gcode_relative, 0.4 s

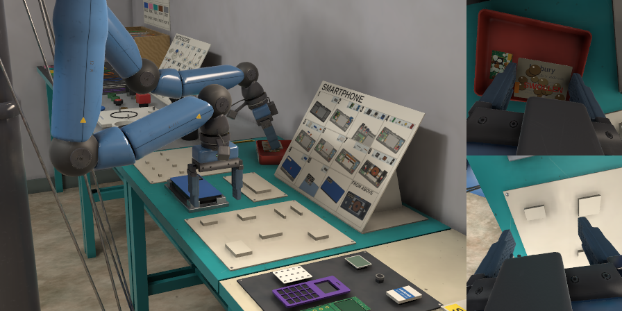R 329 -196 68, 0 0 -100, 100 0 0, 94. L 683 190 54, 36 -15 -92, -38 -92 1, 78. Base. Camera -170 -1396 585, 39 87 -31, 91 -41 0

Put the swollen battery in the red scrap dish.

T2 G91 G1 X0.1 Y-0.3 Z-16.2 A0.2 B-0.1 C-0.3 S75.8
